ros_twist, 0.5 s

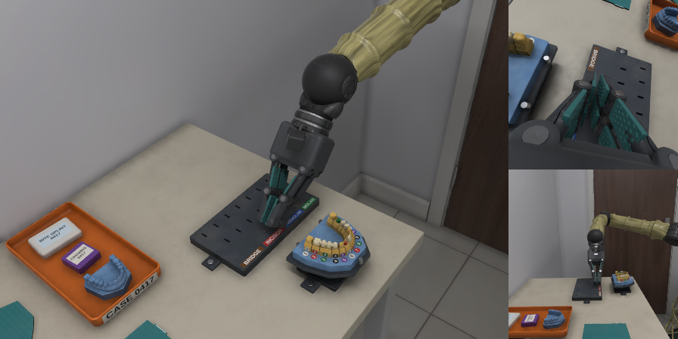R 707 -250 45, 40 54 -74, 80 -60 0, 6. Base. Camera 687 355 635, 6 -77 -63, -100 -3 -6

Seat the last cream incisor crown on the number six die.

twist: {linear: {x: -0.002, y: 0.000, z: 0.025}, angular: {x: 0.00, y: 0.00, z: 0.00}}
gripper: {position: 0.003}
cmd_vel: {linear: {x: 0.000, y: 0.000}, angular: {z: 0.000}}
